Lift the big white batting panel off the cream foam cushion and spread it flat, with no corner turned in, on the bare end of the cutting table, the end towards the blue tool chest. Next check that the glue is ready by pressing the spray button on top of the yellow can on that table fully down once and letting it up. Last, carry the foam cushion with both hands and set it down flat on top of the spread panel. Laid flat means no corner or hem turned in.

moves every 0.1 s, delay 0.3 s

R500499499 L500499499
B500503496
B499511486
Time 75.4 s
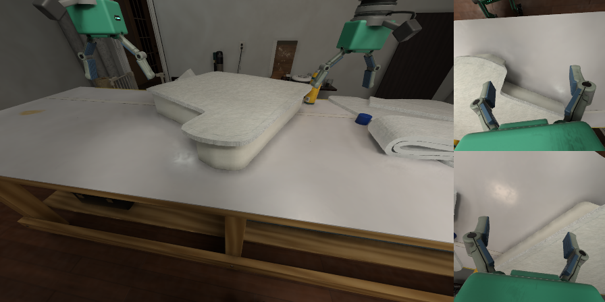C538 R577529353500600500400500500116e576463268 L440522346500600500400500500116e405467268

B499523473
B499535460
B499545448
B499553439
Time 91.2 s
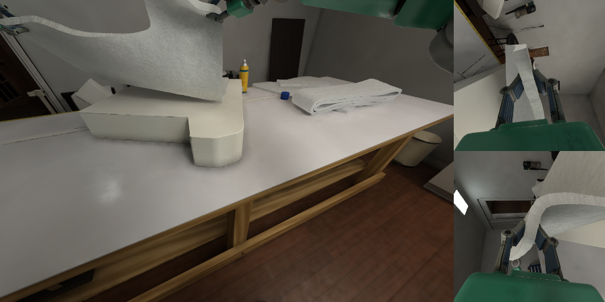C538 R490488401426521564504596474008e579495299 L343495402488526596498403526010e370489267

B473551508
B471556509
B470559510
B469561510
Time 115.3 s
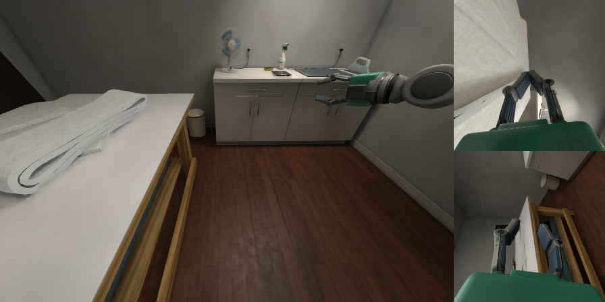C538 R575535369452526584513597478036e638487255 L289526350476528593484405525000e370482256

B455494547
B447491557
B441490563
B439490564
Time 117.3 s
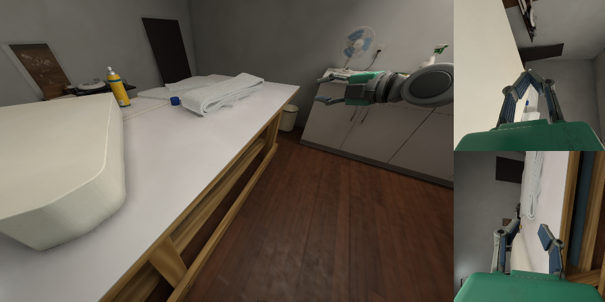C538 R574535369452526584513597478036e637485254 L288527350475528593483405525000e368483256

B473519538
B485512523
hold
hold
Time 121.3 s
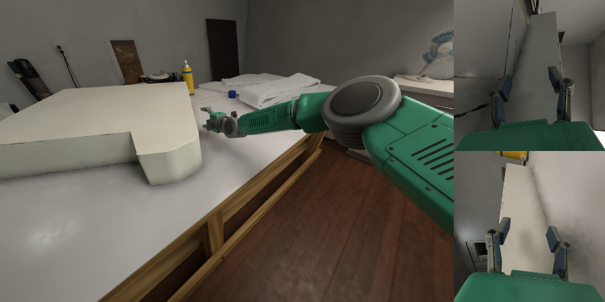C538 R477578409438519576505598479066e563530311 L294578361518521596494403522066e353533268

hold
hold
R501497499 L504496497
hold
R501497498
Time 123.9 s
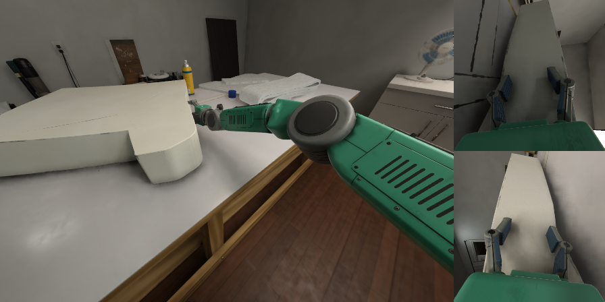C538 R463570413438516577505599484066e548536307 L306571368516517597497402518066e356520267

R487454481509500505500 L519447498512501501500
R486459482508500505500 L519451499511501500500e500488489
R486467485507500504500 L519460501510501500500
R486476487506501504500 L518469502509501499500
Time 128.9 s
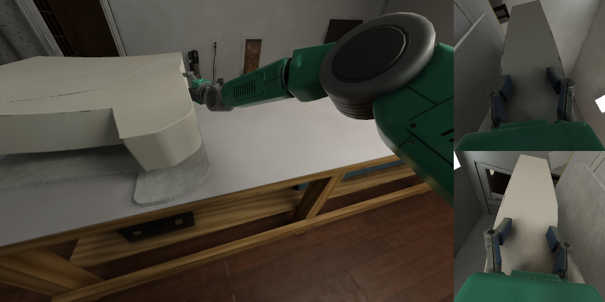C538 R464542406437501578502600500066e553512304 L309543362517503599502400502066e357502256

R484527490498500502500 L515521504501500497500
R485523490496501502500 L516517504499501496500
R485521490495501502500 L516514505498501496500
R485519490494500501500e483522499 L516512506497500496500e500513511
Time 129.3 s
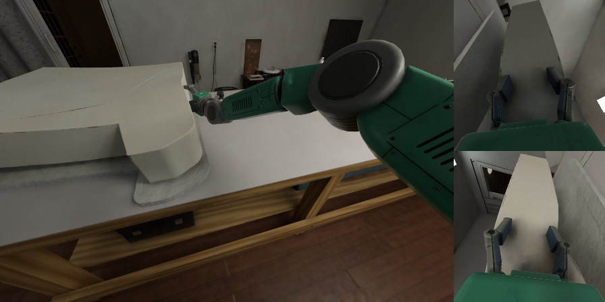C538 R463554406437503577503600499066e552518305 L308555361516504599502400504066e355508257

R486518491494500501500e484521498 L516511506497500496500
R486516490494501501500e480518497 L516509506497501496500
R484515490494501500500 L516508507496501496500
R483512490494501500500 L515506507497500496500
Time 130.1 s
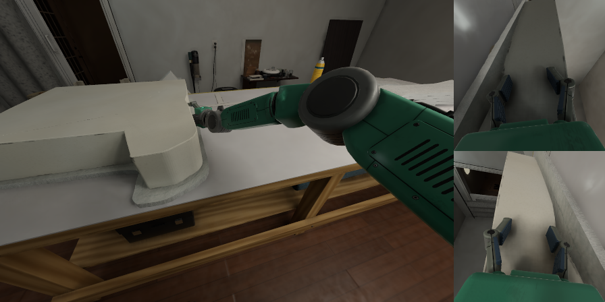C538 R464571407438519576506598480066e550525307 L308572361517521596495402522066e355514263

hold
R488503491499501500504 L511495506501500500504
R493502492 L505495505
R502501495 L497494502
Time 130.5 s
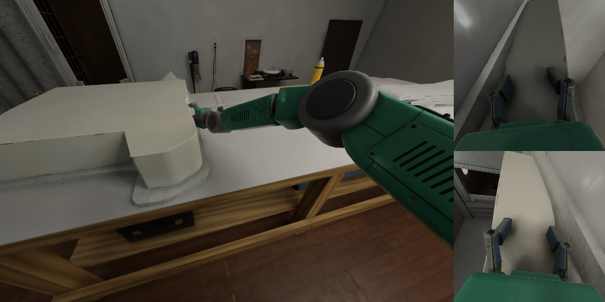C538 R463572407437520575506598479066e550527308 L308573361517521596494403522066e355514264

R511499498 L488493498500500499500
R520495499 L482490493
R528489498 L478487486
R533481494 L478481479
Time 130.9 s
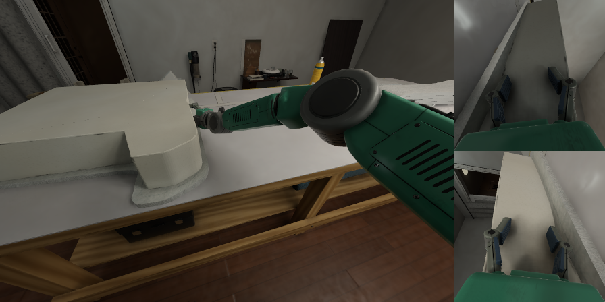C538 R465573407437520575506598479066e552526308 L305573361518521596495403522070e354516264

R531473489e528474498 L482472476
R527466485 L487464474
R523460483 L492459474
R517455482 L497455476
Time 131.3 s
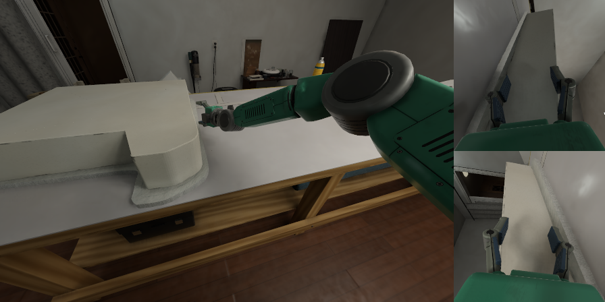C538 R475569406438520576506597478072e561519308 L296569357518521596494403522072e352520263

R514451482 L500452478e503476485
R512452482 L501451479
R510455483 L501455480
R508466487 L501466485
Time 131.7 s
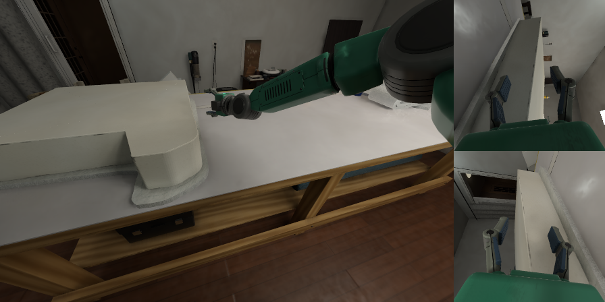C538 R485553400438520576505597478072e571502303 L291553346518521596494403522072e352510256

R506477492 L502477491
R503489496 L502489496
hold
L501498499
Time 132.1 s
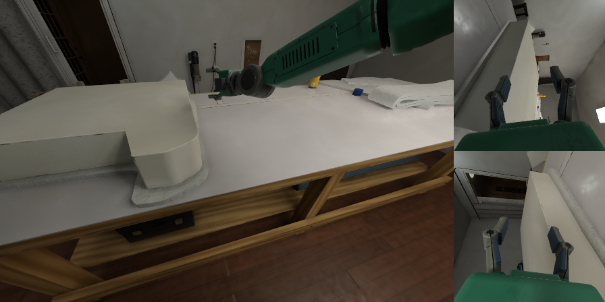C538 R489535393438520576505597478072e575488295 L290535339517521596494403522072e355499250

hold
hold
hold
hold
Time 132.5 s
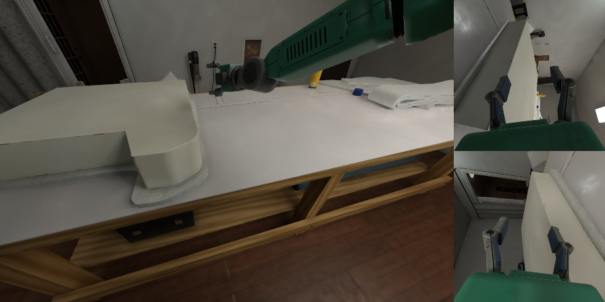C538 R489533392438521576506597478072e576486293 L290533338518521596494403522072e355498250

hold
hold
hold
hold
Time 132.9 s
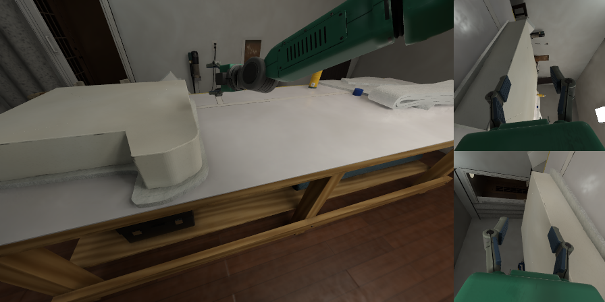C538 R489533392438521576506597478072e576486293 L290532338518521596494403522072e355498250

hold
hold
hold
hold
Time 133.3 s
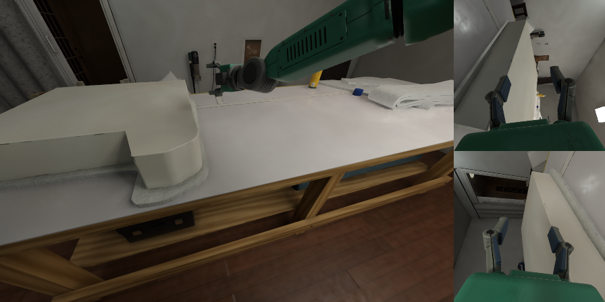C538 R489533392438521576506597478072e576486293 L290532338518521596494403522072e355498250

done
